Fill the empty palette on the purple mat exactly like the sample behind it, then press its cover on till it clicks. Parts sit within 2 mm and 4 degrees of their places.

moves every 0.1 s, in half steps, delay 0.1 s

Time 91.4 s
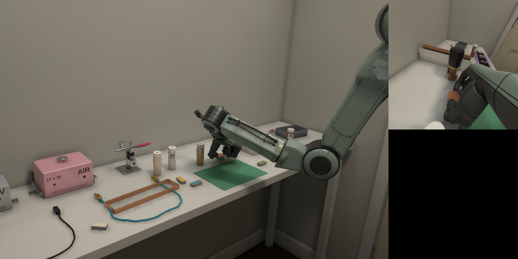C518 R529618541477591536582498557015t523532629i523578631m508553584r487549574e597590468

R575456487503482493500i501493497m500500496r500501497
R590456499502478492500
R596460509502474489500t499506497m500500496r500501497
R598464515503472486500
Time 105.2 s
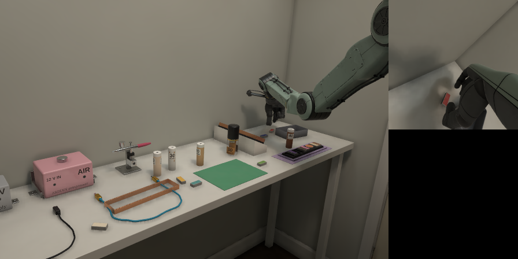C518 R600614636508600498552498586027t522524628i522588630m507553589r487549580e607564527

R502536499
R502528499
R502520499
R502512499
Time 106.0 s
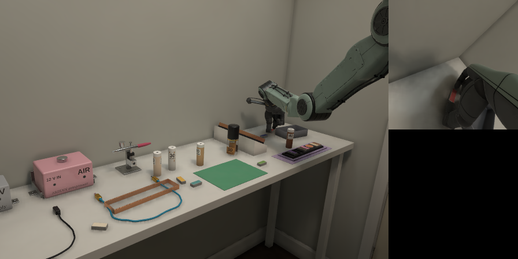C518 R601623636508600498552498586027t522524628i522588630m507553589r487549580e608564527

hold
Rt500503500i500496500
Rt500505500i500495500
Ri501495500
Rt500504500i501495500
Ri501495500
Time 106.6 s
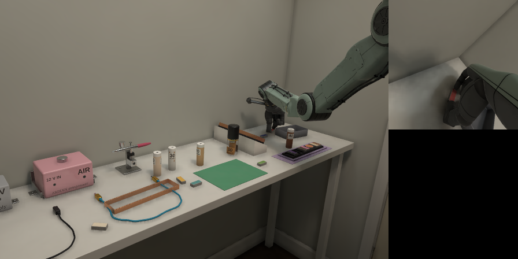C518 R601623636508600498552498586020t522529628i523583631m507553589r487549580e608564527

Rt500502500i500495500
Rt500498500i500499500
Rt500501499i500497498m500500499r500500498
Rt501504498i501496497m501500496r500500496
Ri501495498
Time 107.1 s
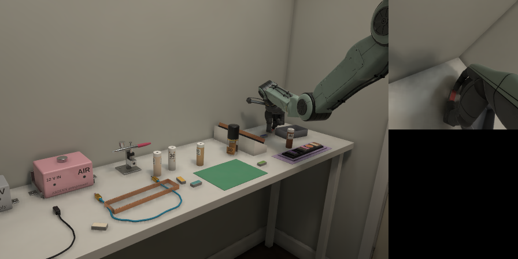C518 R601623636508600498552498586019t522528629i523580631m507553589r487549579e608564527

R500494500t500506498i501493498m500500496r500500496
R500482500m500500496r500500497
R497466495503498501500t500505498m500500496r500500497
R491454489508494502500m500500496r500500497
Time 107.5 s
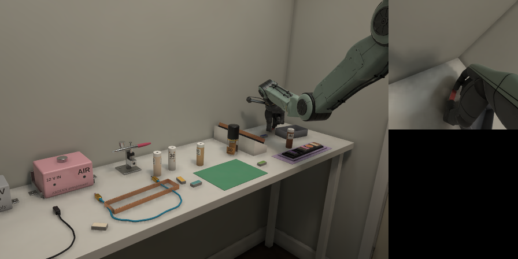C518 R601621636508600498552498586018t523530629i523581631m508553584r487549574e608564527

R490452480512490504500
R497458469516488506500m500500496r500501497
R502464463518486505500
R505466456518482505500t499505498m500500497r500501497
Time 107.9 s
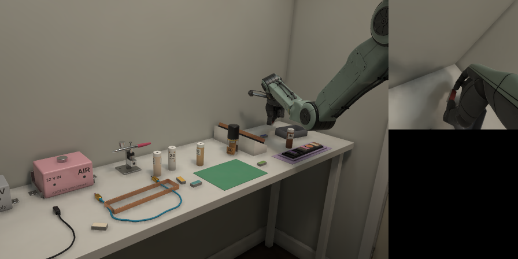C518 R599611632505600507546491588018t523530629i523581631m508553579r487549571e610572518

R507466448519480504500m500501498r500501498
R511466443521480503500
R514464436520476501500r499502499
R518464424519472500500
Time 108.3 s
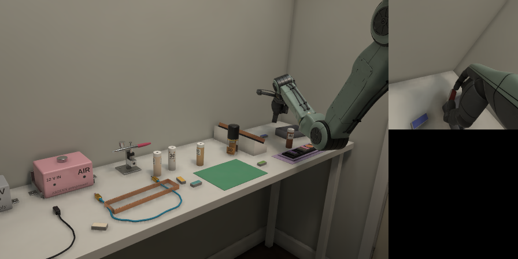C518 R600603622500597523533478592018t522530629i523581631m508554576r487550568e616584502

R519464416519468497500
R523470404516464492500
R527476387513458487500
R529492379507454481500
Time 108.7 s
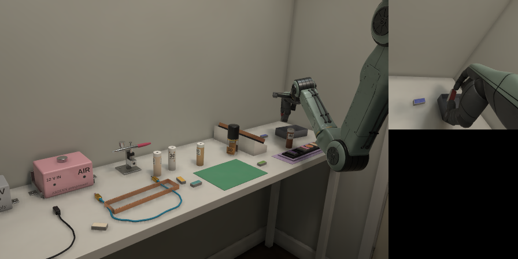C518 R605595604496593536510464593018t522530629i523581631m508554576r486552568e623593480

R530508381500452478500
R525528388493452474500
R521544396488452470500
R513560418482456469500
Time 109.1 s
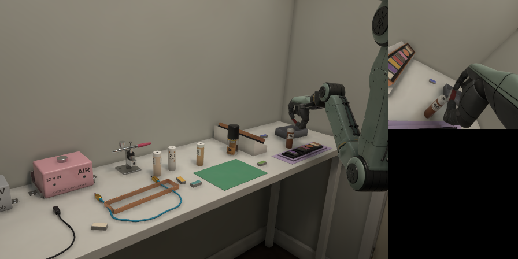C518 R611596578499593537471464589018t522530629i523581631m508554576r486552568e628596457

R507570445478462469500
R504570473479470475500
R501562497486480485500
R500546507492490491500
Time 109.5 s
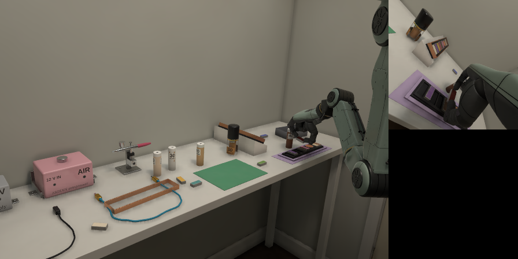C518 R613610564511596526440485579018t522530629i523581631m508554576r486552568e628596451

R499528503
R500514500
hold
hold
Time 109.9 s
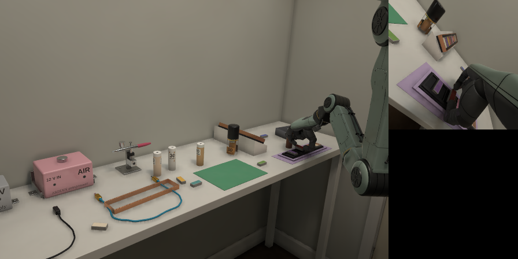C518 R614617565513596523436490576018t522530629i523581631m508554576r486552568e628596452

hold
hold
R499500498
hold
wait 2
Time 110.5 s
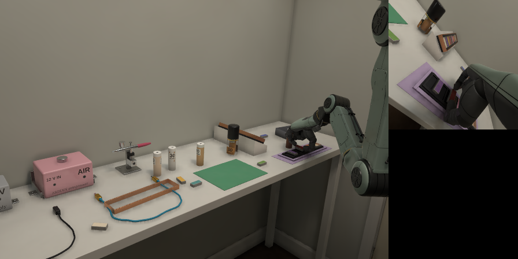C518 R613617565513596523436490576018t522530629i523581631m508554576r486552568e628596452

R497502499501502502500
R496504498
R497504499500502500500
R500504500
R500504500
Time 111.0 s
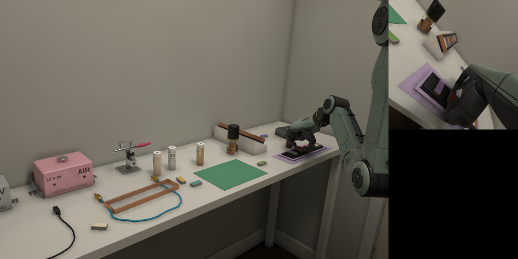C518 R613618565513596523437490577018t522530629i523581631m508554576r486552568e628596451

R499504498
R500502496498500501500
R498502494495500503500
R501502497488500508500
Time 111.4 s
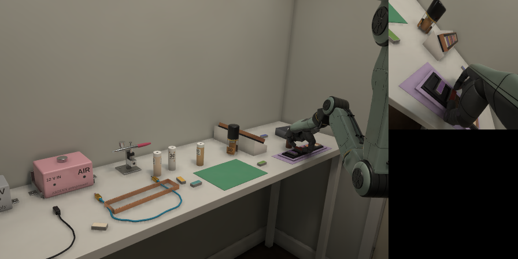C518 R613619564513597523438490577018t522530629i523581631m508554576r486552568e628596450

R502506503482500509500
R503508505481500508500
R503506505484500508500
R500502504489500505500
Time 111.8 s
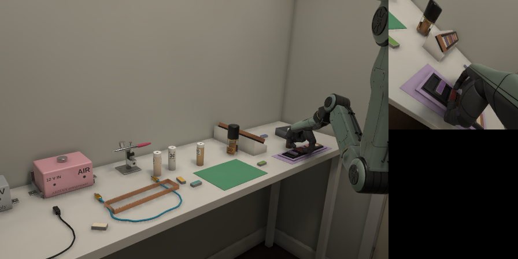C518 R613620564507599512438495578018t522530629i523581631m508554576r486552568e628596457

hold
R500500500500500500500
hold
hold
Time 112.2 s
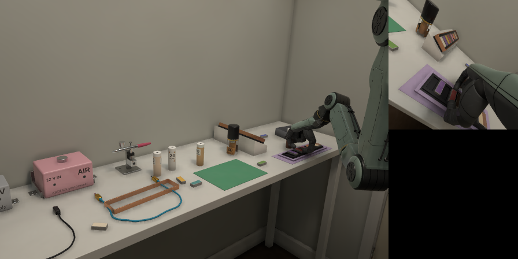C518 R613620564505600507438498578018t522530629i523581631m508554576r486552568e628596460

Rt500502499i501496499
Rt499500500i500499500
Rt500499500i500501500
hold
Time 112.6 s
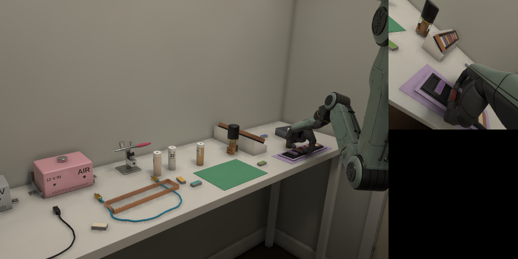C518 R613620564505600507438497578018t522530629i523581631m508554576r486552568e628596460

Rt501498500i500502500
Rt500496500i499505500m500499505r500498505
Rt500495500i499506499m500498509r500499506
Rm500498509r500499506
